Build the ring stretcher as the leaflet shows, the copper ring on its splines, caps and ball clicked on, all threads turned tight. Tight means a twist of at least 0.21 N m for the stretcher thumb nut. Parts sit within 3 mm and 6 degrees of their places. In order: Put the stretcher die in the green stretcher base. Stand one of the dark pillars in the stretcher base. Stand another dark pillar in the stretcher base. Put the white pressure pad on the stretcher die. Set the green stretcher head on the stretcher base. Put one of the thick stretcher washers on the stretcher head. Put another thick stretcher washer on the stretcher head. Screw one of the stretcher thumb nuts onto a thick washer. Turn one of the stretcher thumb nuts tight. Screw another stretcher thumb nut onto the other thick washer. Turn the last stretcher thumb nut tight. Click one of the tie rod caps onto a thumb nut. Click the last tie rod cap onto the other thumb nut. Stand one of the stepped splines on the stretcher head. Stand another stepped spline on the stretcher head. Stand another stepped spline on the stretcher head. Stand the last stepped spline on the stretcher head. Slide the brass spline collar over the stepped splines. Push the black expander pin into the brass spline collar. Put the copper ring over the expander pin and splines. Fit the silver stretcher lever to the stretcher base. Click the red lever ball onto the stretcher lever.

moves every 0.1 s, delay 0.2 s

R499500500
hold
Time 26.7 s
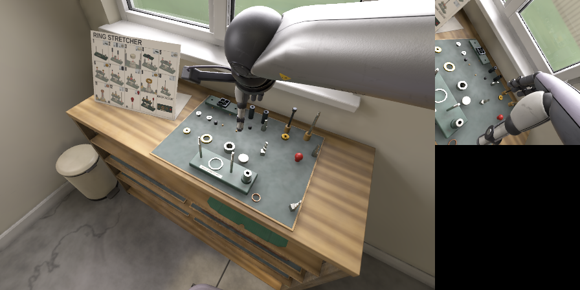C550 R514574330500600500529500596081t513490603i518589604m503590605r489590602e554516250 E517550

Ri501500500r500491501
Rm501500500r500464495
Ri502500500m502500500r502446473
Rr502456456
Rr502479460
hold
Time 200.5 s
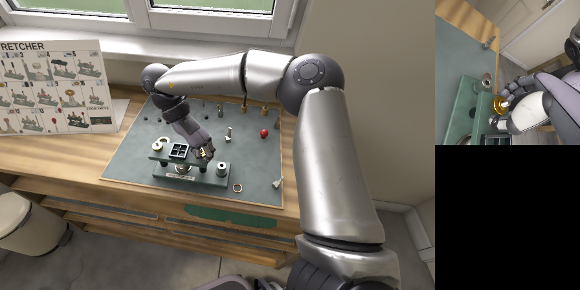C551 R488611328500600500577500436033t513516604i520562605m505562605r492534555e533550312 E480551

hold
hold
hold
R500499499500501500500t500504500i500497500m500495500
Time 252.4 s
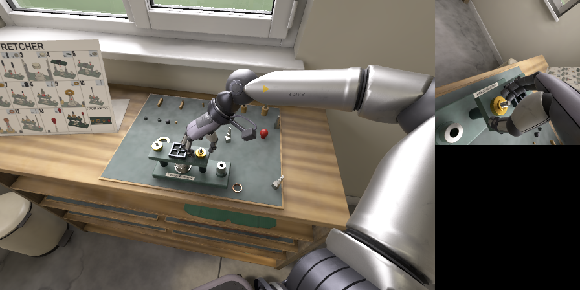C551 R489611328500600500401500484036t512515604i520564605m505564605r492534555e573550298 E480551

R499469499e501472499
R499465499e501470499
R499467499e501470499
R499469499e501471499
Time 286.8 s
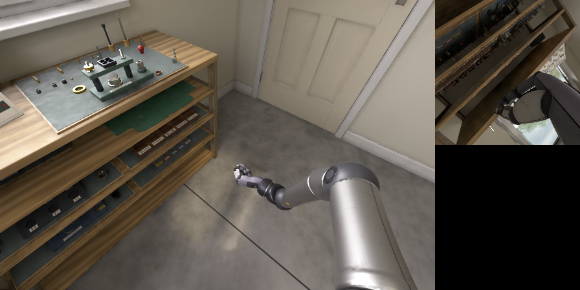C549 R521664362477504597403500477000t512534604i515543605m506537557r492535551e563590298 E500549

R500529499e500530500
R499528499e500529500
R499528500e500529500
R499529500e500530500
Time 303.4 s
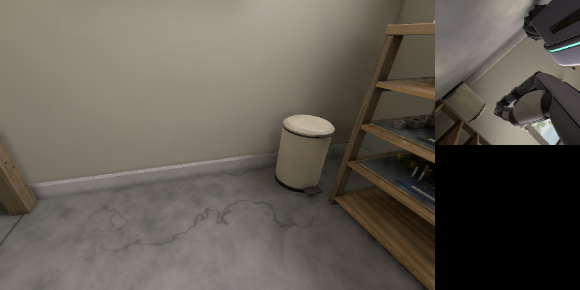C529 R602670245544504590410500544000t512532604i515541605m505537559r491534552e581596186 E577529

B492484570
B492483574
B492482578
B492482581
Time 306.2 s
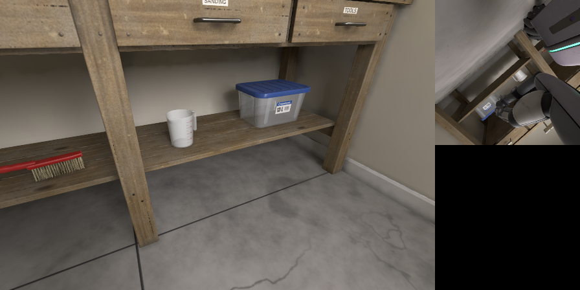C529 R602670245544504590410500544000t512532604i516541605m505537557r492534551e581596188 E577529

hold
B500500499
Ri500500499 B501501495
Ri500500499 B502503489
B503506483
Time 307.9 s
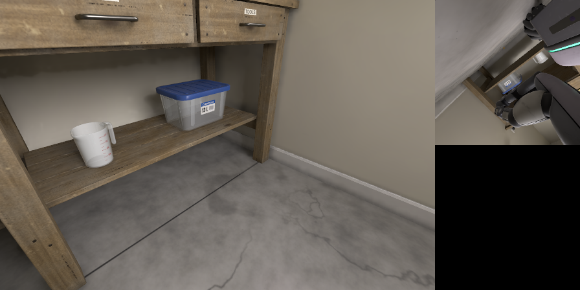C529 R602670245544504590410500544000t512532604i516541605m505537557r492534551e582596189 E577529

Rt500503499 B514523422
B515524420
B516525418
Ri500501500 B516525416
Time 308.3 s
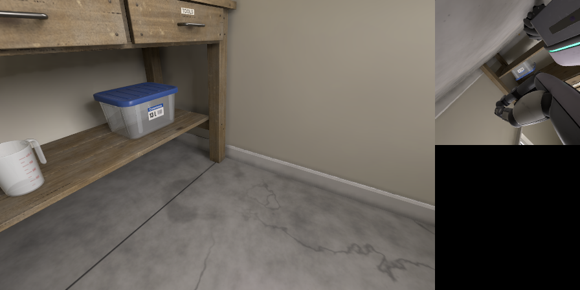C529 R602670245544504590410500544000t512532604i516541605m505537557r492534551e582596189 E577529

B516525414
B517525413
B517526412
B517526412
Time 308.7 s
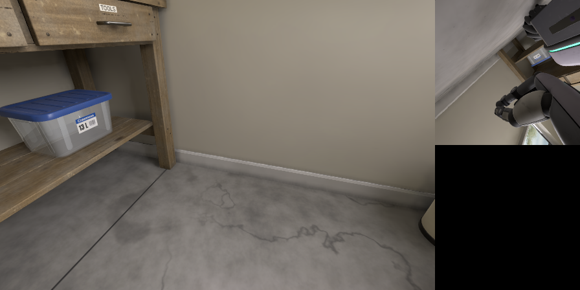C529 R602670245544504590410500544000t512532604i516541605m505537557r492534551e582596189 E577529

Ri500501500 B517526412
B517525413
B516525414
B516525416
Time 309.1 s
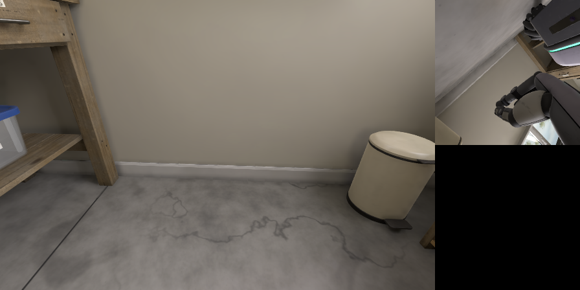C529 R602670245544504590410500544000t512532604i516541605m505537557r492534551e582596189 E577529

B516524418
B515523420
Ri500501500 B514523422
B514522425
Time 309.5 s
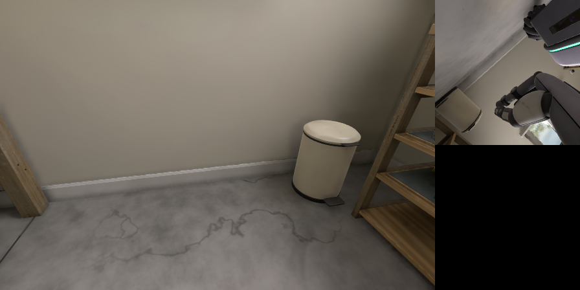C529 R602670245544504590410500544000t512532604i516541605m505537557r492534551e582596189 E577529

B514521428
B513520432
B512519436
B511518441
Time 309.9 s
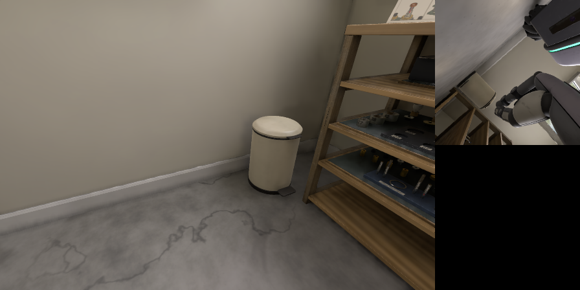C529 R602670245544504590410500544000t512532604i516541605m505537557r492534551e582596189 E577529

Ri500501500 B510517445
B509515450
B508513455
B507512460
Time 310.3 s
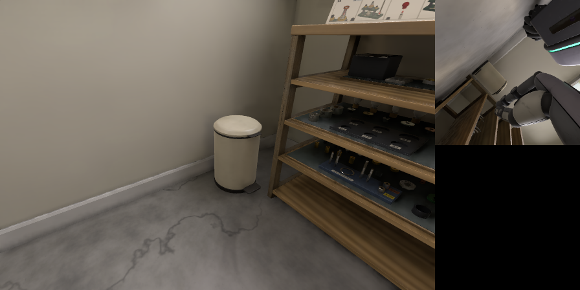C529 R602670245544504590410500544000t512532604i516541605m505537557r492534551e582596189 E577529

B506510466
B505509472
Ri500501500 B504507477
B503505483
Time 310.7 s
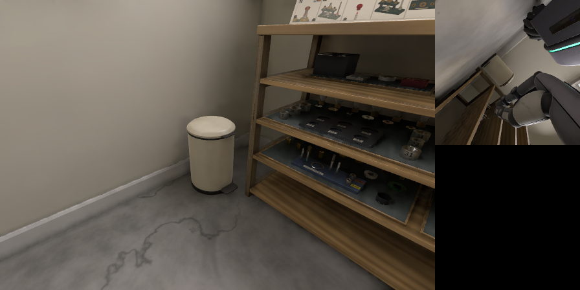C529 R602670245544504590410500544000t512532604i516541605m505537557r492534551e582596188 E577529

B502503489
B500502495
B499503495
B496506489
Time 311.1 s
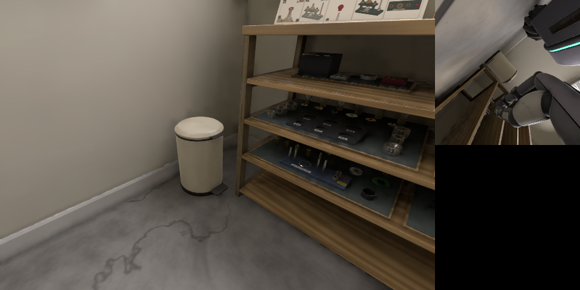C529 R602670245544504590410500544000t512532604i516541605m505537557r492534551e582596188 E577529

Ri500501500 B493511479
B490517468
B487522459
B484527450
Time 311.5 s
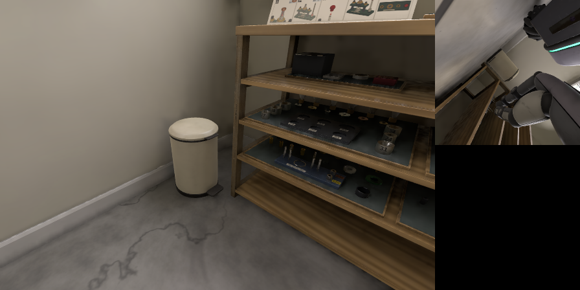C529 R602670245544504590410500544000t512532604i516541605m505537557r492534551e583596188 E577529

B482531443
B481535436
Ri500501500 B479539430
B478542424
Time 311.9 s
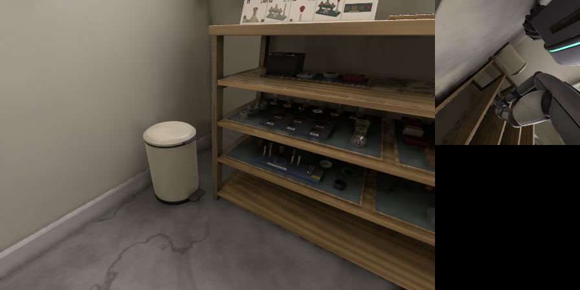C529 R602670245544504590410500544000t512532604i516541605m505537557r492534551e584596189 E577529

B477544421
B476544418
B476545417
B476545417
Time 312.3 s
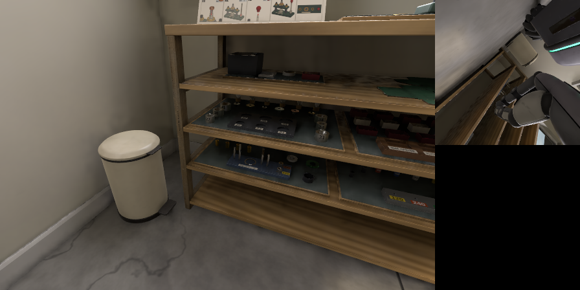C529 R602670245544504590410500544000t512532604i516541605m505537557r492534551e584596189 E577529

Ri500501500 B476545419
B477544421
B478542425
B479538430
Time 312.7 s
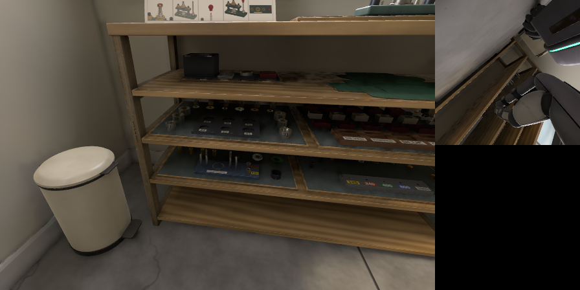C529 R602670245544504590410500544000t512532604i516541605m505537557r492534551e582596188 E577529

B481534436
B483531443
Ri500501500 B485527450
B487522459
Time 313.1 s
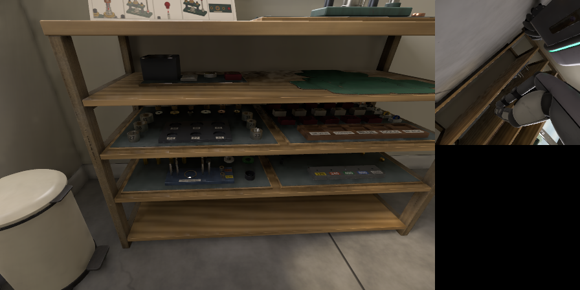C529 R602670245544504590410500544000t512532604i516541605m505537557r492534551e584596188 E577529

B490517468
B493512478
B496506489
hold
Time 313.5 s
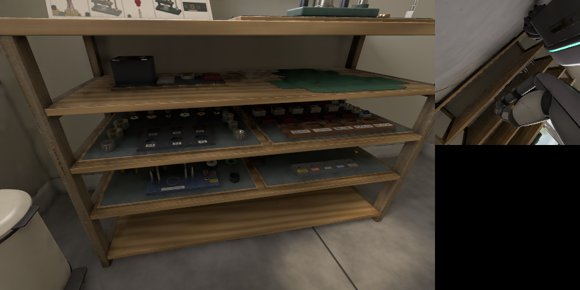C529 R602670244544504590410500544000t512532604i516541605m505537557r492534551e582596188 E577529

Ri500501500
hold
hold
R500498500
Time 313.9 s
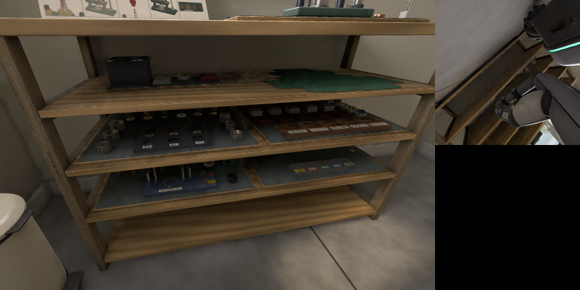C529 R602670245544504590410500544000t512532604i516541605m505537557r492534551e581596188 E577529

R500495500e500495500
R500489500e500490500
R500483500i500501500e500484500
R500476500e500477500
R500471500e500472500
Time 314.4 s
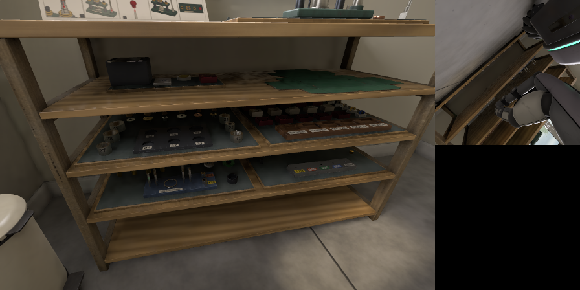C529 R602670245544504590410500544000t512532604i516541605m505537557r492534551e581596188 E577529

R500465500e500465499
R500463500e501464499
R500468500e500469499
R500470500i500501500e500470500
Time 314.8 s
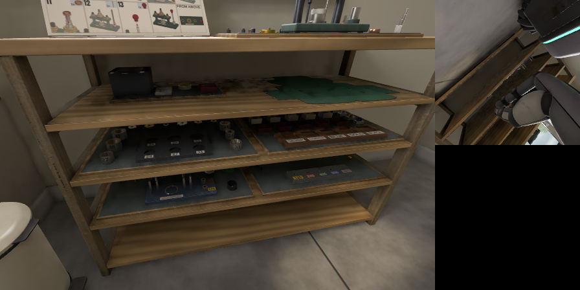C529 R602669245544504590410500544000t512532604i516541605m505537557r492534551e582597188 E577529

R500472500e500473500
R499473500e500474500
R499472500e500473500
R499471500e500471500
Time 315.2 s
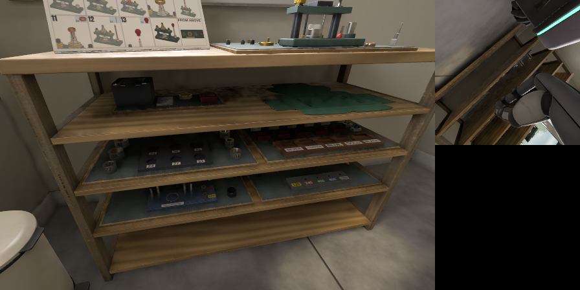C529 R602669245544504590410500544000t512532604i516541605m505537557r492534551e582595187 E577529

R500472500e500473500
R500472500i500501500e500473500
R500471501e500472500
R500472501e500473500
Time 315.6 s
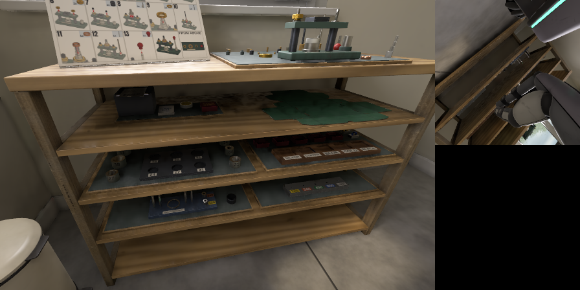C529 R602669244544504590410500544000t512532604i516541605m505537557r492534551e582595187 E577529

R500473500e500474500
R500473500e500474500
R500473500e500474501
R500473500i500501500e500474501
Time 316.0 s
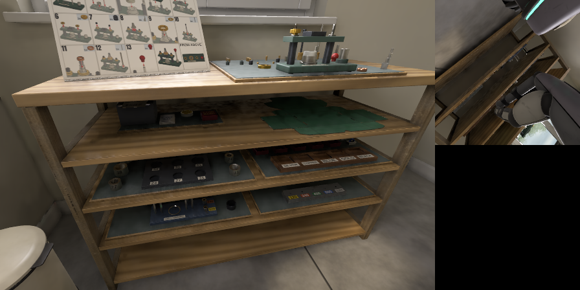C529 R602669245544504590410500544000t512532604i516541605m505537557r492534551e582595187 E577529

R499472500e500473500
R499471500e500472500
R499470500e500470500
R500472501e500472500
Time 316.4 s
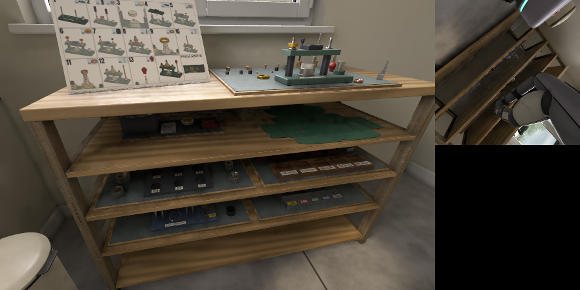C529 R602669245544504590410500544000t512532604i516541605m505537557r492534551e582596188 E577529

R500474501e500475500
R500479501i500501500e499480501
R500485500
hold
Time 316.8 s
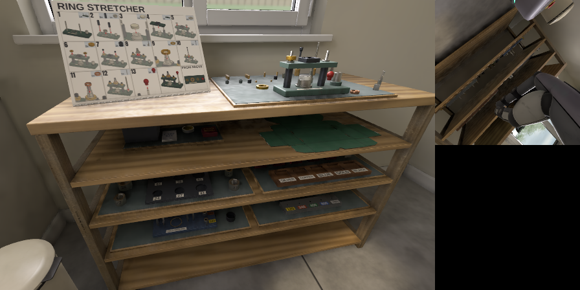C529 R602669245544504590410500544000t512532604i516541605m505537557r492534551e582595188 E577529

hold
hold
hold
R499500499499500499500i500501500
R496504494497498498500
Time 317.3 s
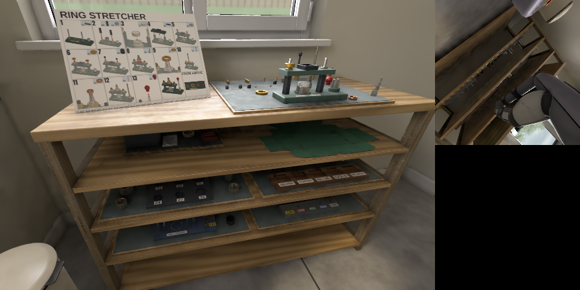C529 R602670245544504590410500544000t512532604i516541605m505537557r492534551e581596188 E577529

R491512486493496496500
R485521474488492493500
R478531460483489490500
R470538443478484487500
R462543425473478485500i500501500
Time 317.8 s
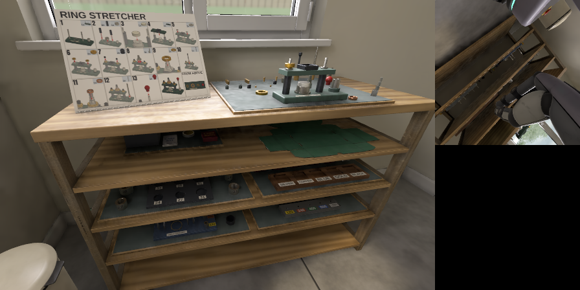C529 R599674241541508591409506541000t512532604i516541605m505537557r492534551e581596187 E577529

R455545405470472484500e499496488
R447543384467466484500e499497486
R439539361464460487500e498498482
R430531337461455492500
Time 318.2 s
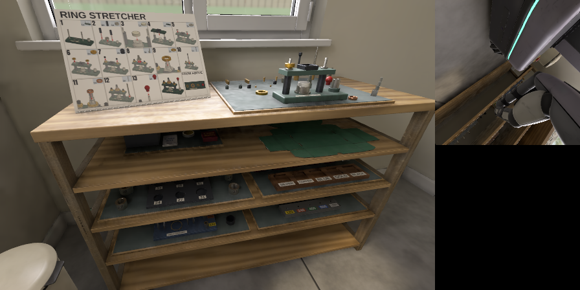C529 R588687220525527593405527517000t512532604i516541605m505537557r492534551e581595185 E577529

R421520310456452499500
R413506286449451507500i500501500e491528477
R414494280443455511500e485543475
R424486295442463511500e478554474
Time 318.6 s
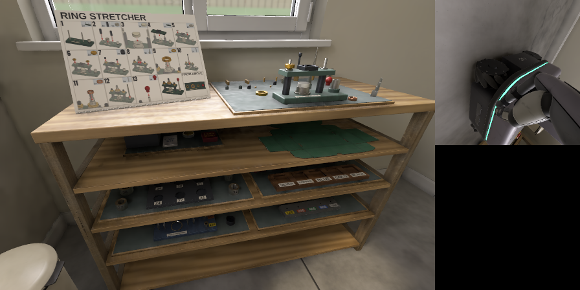C529 R566701173490562578414534463000t512532604i516541605m505537557r492534551e580597179 E577529

R439482321444469506500e472559475
R453479345448473501500e466560475
R465477365453473497500e460557475
R475474381459472494500i500501500
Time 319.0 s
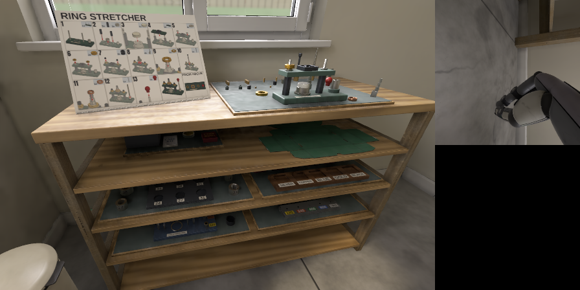C529 R540701106459589520437489423000t512532604i516541605m505537557r492534551e575611170 E577529

R484472395466470492500
R492472409473467491500
R498475423480466492500
R502479437487466493500
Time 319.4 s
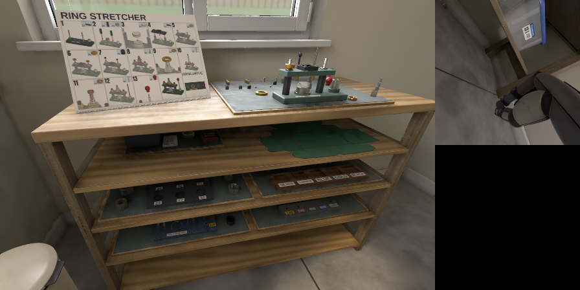C529 R530693064464588467459454421000t512532604i516541605m505537557r492534551e562627162 E577529

R505485451494468494500e447520474
R505491463500470495500i500501500e449513476
R503497474505473497500e452509478
R499502483509476498500e454505480
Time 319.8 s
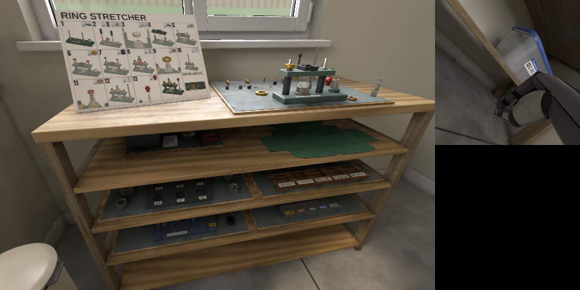C529 R531686041487581443484442420000t512532604i516541605m505537557r492534551e545637154 E577529

R496505490511480500500e459502482
R493507495512484501500e464499484
R492507498512487502500e469497486
R491507500511490502500i500501500e475496488
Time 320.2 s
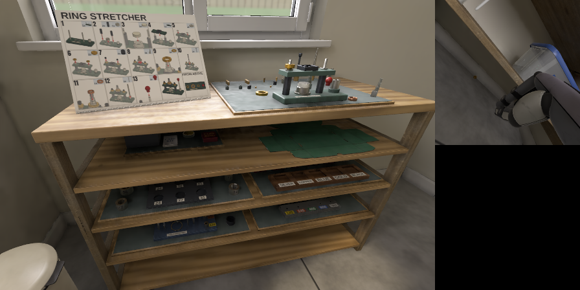C529 R532686034504585448505448415000t512532604i516541605m505537557r492534551e531639147 E577529

R491505502510493502500e480496490
R493504502507495502500
R495502502505497501500
hold
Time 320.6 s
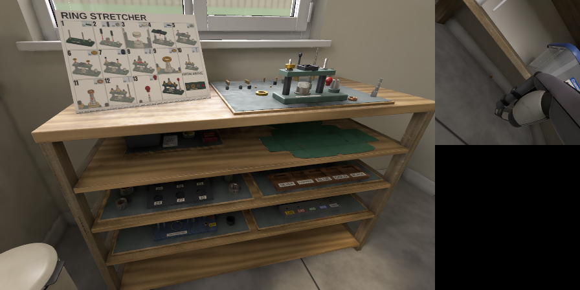C529 R529689034508591459517459411000t512532604i516541605m505537557r492534551e523638144 E577529

hold
Ri500501500
Rt501504499
hold
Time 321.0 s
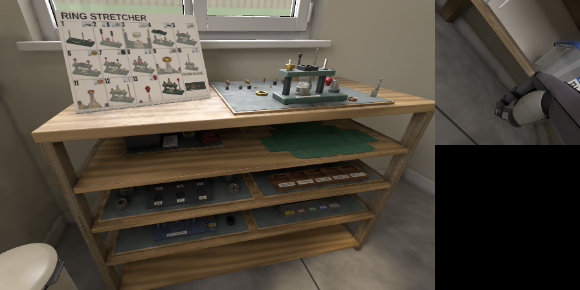C529 R528690035508593464520463409000t512532604i516541605m505537557r492534551e521638143 E577529

hold
Rt501506497i500503500
Rt511506498i499517503m500499506r500500501
Rt529517491i499546500m499506529r500498514
Rt537528480i503566486m498542547r498518543
Rt529536470i507564475m499587526r495561545
Rt508538465i508541474m499582503r494588515
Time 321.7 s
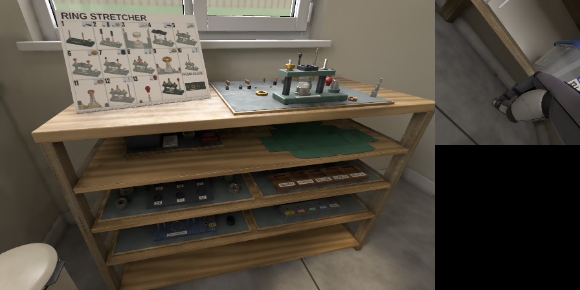C529 R528689034508593464520463409000t531542600i515568608m504536576r492532559e521638143 E577529

Rt497527475i505519483r496572489
Rt496515485m500514490r498535481
Rt498506495m500508492
Rt499502499i500501499r500503497 E498500
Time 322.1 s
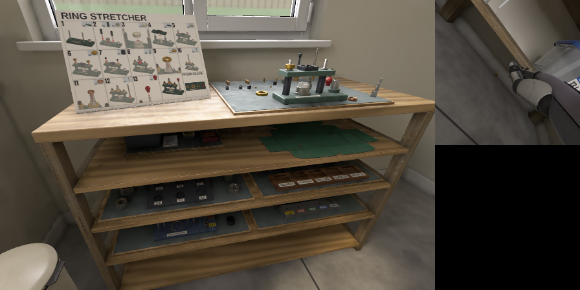C529 R528689034508593464520463409026t548583564i523619584m503622592r486616587e521638143 E577529

Rt498502500 E489501
Rt500501501r500501499 E472502
Rt499500502i500501498 E450504
Rt498501501 E426506
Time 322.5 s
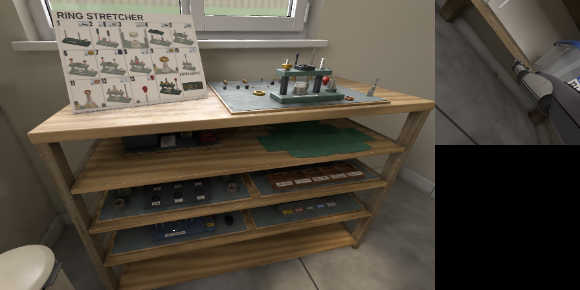C529 R532689035509593464522463410025t546586562i523619583m504629586r485622582e523638143 E576529

Rt499501500 E403509
Ri500500499 E382511
Rt501500499 E362512
Ri500501499 E346514
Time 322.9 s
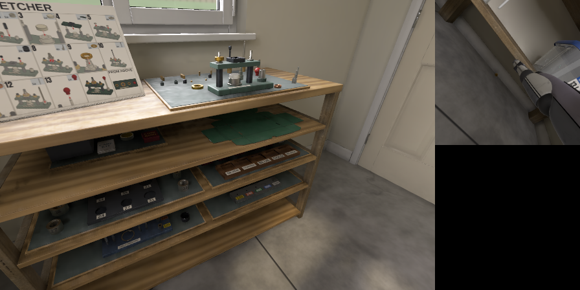C530 R591689056520593469549463421024t546587563i522618585m504629586r485622582e548637155 E558530

Ri500504496 E332515
E322516
E316516
Ri500501499 E314516
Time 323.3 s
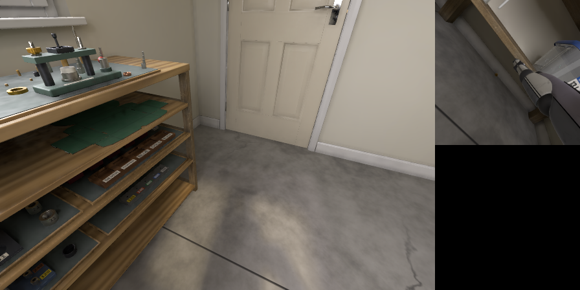C534 R677688148535593487587463468024t546587562i522619584m504629586r485622582e582636200 E520534

E315516
Ri500501499 E320516
E329515
Ri500501499 E341514
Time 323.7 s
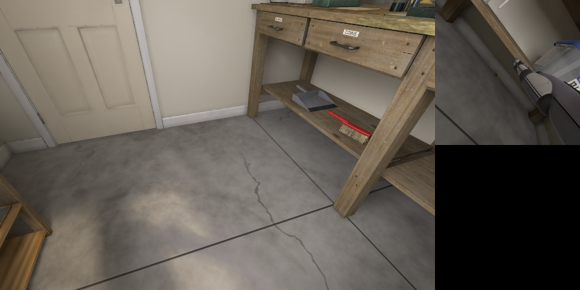C538 R681686300533593516584463540025t547587562i522620582m504629586r485622582e577634269 E474538

E356513
E375511
E396509
E419507
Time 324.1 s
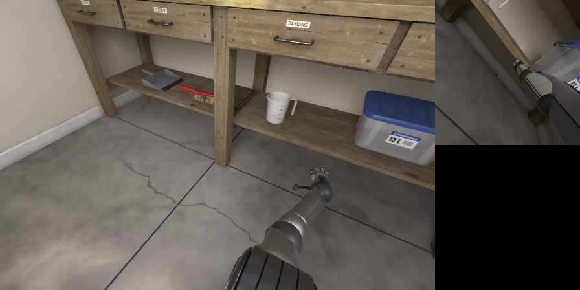C541 R595685398516593534541463583025t547587562i522621581m504629586r485622582e534633309 E436541

E443505
hold
hold
hold
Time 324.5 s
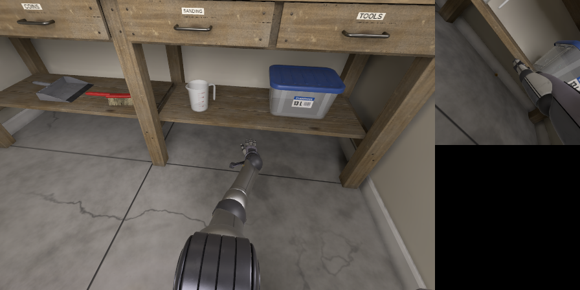C543 R532684421504593537510463592025t547587562i522621581m504629586r485622582e505632316 E416543

hold
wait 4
R500502500e501503500
R500506500e501508500
R500513500e500514500
